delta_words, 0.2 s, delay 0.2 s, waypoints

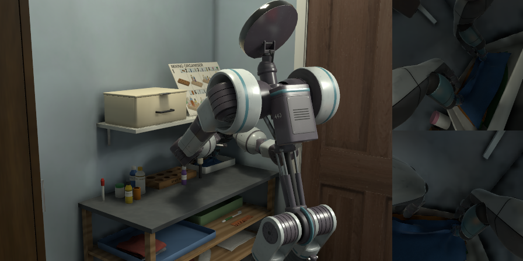R 103 660 2662, -21 96 18, -43 -26 87, 22, tips 21 36 153, 30 79 154, 5 79 154. L 7 667 2546, -29 93 24, 26 31 -91, 22, tips 21 -37 154, 30 -80 155, 6 -79 155. Base. Camera 718, 0 19 98, 100 0 0

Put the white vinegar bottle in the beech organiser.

R right 9 up 21 near 10 tipaway 0 open 1t500500500i500501501m500499500 L right 8 up 20 near 9 tipaway 0 open 1t500500500i500500500m500501500 B500500500
